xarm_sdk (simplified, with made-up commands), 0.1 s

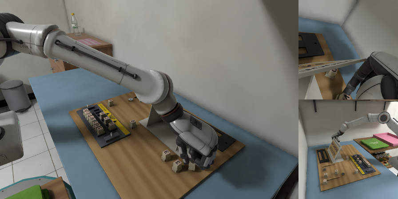R 651 -561 51, 0 0 -100, 62 -78 0, 5, tips 21 45 177, 23 81 178, 9 62 104, -14 57 92, -30 56 84. Base. Camera 295 -806 511, 51 71 -49, 81 -58 0
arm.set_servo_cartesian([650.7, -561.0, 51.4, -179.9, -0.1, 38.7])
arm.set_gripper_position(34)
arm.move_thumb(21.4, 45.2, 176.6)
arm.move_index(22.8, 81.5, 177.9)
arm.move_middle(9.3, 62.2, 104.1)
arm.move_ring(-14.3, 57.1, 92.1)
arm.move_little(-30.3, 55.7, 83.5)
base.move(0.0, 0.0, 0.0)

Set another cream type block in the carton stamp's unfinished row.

arm.set_servo_cartesian([643.7, -552.8, 81.8, -179.8, -0.1, 38.2])
arm.set_gripper_position(0)
arm.move_thumb(22.2, 57.9, 172.7)
arm.move_index(24.4, 70.2, 173.5)
arm.move_middle(9.3, 62.2, 99.1)
arm.move_ring(-14.3, 57.1, 88.2)
arm.move_little(-29.3, 56.7, 79.5)
